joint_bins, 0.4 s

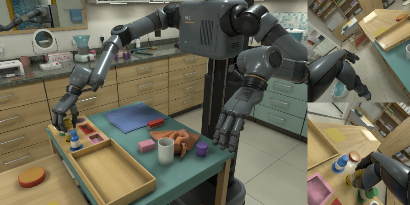R joints 65 38 -84 66 52 -36 49, 738 -125 89, 1 1 -100, 97 23 1, 26, tips 16 23 124, 25 65 125, 6 66 124, -13 42 57. L joints -20 53 15 128 44 -71 25, 459 436 204, 1 -1 -100, -99 -12 0, 96, tips 17 13 122, 29 -106 123, 6 -107 125, -18 -107 121. Torso joints 729. Base. Camera 969 755 544, -56 -73 -39, -79 61 -2

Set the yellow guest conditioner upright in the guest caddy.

125 123 127 120 127 132 126 31 128 128 128 128 128 128 128 128 128 128 128 128 128 128 128 128 128 128 128 255 128 128 128 128 128 128 128 128 128 128 128 128 128 128 128 128
